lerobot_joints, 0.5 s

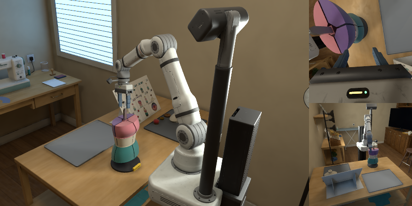R joints 20 28 96 7 69 -96, 538 -144 315, -17 19 -97, 94 -28 -22, 66. Torso joints 599. Base. Camera -305 964 977, 46 -78 -42, -86 -52 4
{"j1.pos": 19.9, "j2.pos": 27.7, "j3.pos": 96.2, "j4.pos": 7.5, "j5.pos": 69.2, "j6.pos": -96.1, "grip.pos": 60, "t1.pos": 599.3, "forward.pos": 0.0, "left.pos": 0.0, "turn_left.pos": 0.0}

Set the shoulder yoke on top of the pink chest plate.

{"j1.pos": 31.3, "j2.pos": 37.9, "j3.pos": 84.9, "j4.pos": 7.1, "j5.pos": 61.4, "j6.pos": -74.9, "grip.pos": 60, "t1.pos": 599.3, "forward.pos": -0.2, "left.pos": 0.0, "turn_left.pos": 0.0}
